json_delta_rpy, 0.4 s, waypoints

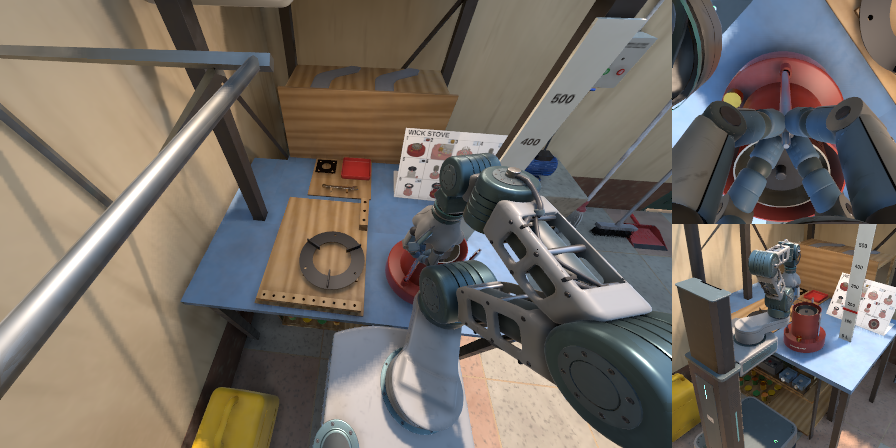R 342 -14 271, 0 0 -100, 100 6 0, 6, tips 0 -11 158, 14 0 157, 0 14 158, -12 0 157. Base. Head 7 53. Camera 14 172 793, 60 7 -79, 12 -99 0

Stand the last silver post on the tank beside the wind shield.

{"arm": {"position": {"x": -0.1, "y": 0.5, "z": -11.1}, "rotation": {"roll": -0.2, "pitch": 0.2, "yaw": -0.2}, "grip": 0.00, "thumb": {"thumb_x": 0.0, "thumb_y": 10.2, "thumb_z": -5.0}, "index": {"index_x": -15.9, "index_y": 1.0, "index_z": -9.0}, "middle": {"middle_x": 2.0, "middle_y": -16.1, "middle_z": -9.2}, "ring": {"ring_x": 12.0, "ring_y": 1.0, "ring_z": -7.3}}, "base": {"forward": 0.3, "left": 0.0, "turn_left": 0.0}}
